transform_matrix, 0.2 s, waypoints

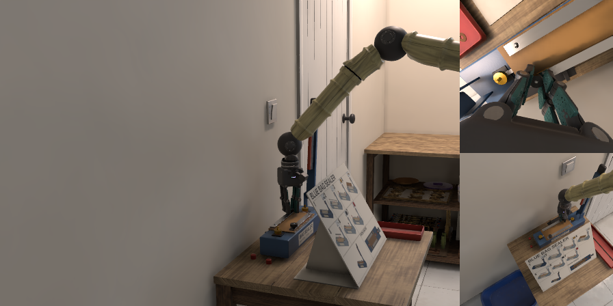R 689 -762 98, 0 1 -100, 100 3 0, 20. Base. Camera 1432 1054 691, -27 -94 -19, -96 28 -3
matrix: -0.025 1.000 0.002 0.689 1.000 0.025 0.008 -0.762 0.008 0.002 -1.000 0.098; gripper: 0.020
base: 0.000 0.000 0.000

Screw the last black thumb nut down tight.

matrix: 0.749 0.662 -0.003 0.689 0.662 -0.749 0.004 -0.762 0.001 -0.004 -1.000 0.099; gripper: 0.016
